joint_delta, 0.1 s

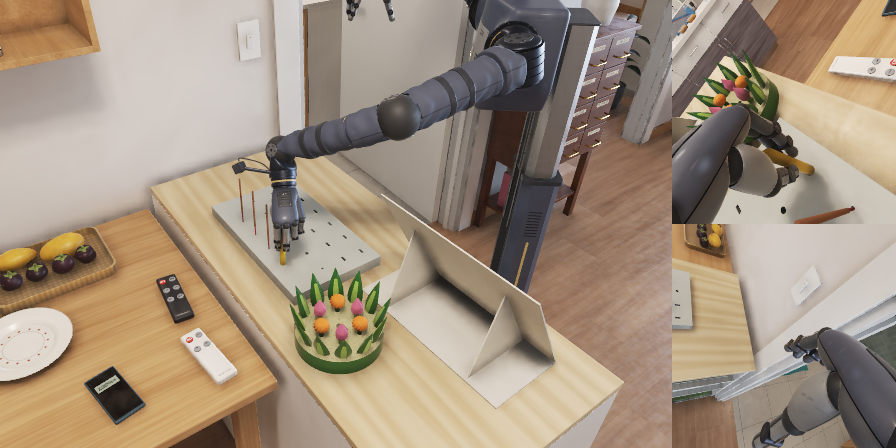R joints 145 56 -113 136 92 -78 78, 402 -181 455, 0 0 -100, 100 0 0, 96, tips 15 -12 123, 21 106 124, 4 106 125, -13 107 122, -28 104 102. L joints 79 37 -110 59 66 -87 133, 593 425 95, 0 0 -100, 22 -98 0, 7, tips 15 -36 125, 24 -57 126, 6 -58 126, -10 -40 62, -22 -40 56. Torso joints 822. Base. Camera 412 1485 959, 4 -80 -60, -100 -6 2

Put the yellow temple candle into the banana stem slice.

R500500500501500500500500 L518514506525500480499493t500496498i500502499m500503499r500500500l501500500 B500500500
